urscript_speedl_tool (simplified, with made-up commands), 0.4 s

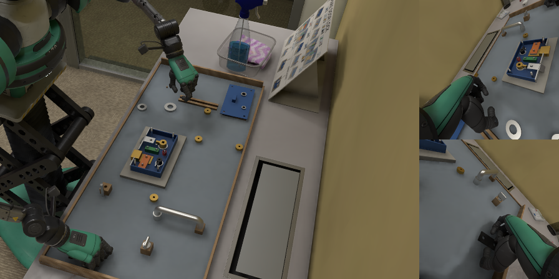R -224 1081 577, 0 100 -1, 100 0 1, 19, tips 17 23 106, 17 71 107, 6 44 74, -10 40 66, -22 39 60. L -19 977 1122, -1 100 0, -63 -1 78, 16, tips 17 -25 107, 17 -69 108, 6 -43 74, -10 -40 66, -22 -39 59. Base. Camera 1838, 6 72 69, 100 -8 0

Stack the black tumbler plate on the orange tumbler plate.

right: speedl(in_tool([-0.002, 0.000, 0.001, 0.00, 0.00, 0.00]), a=5)
right: rq_move(224)
right: set_thumb([0.000, 0.013, 0.000])
right: set_index([0.002, -0.015, 0.000])
right: set_middle([0.000, 0.000, 0.000])
right: set_ring([0.000, 0.000, 0.000])
right: set_little([0.000, 0.000, 0.000])
left: speedl(in_tool([0.000, 0.000, 0.000, 0.00, 0.00, 0.00]), a=5)
left: rq_move(212)
left: set_thumb([0.000, 0.000, 0.000])
left: set_index([0.000, 0.000, 0.000])
left: set_middle([0.000, 0.000, 0.000])
left: set_ring([0.000, 0.000, 0.000])
left: set_little([0.000, 0.000, 0.000])
set_base([0.000, 0.000, 0.000])
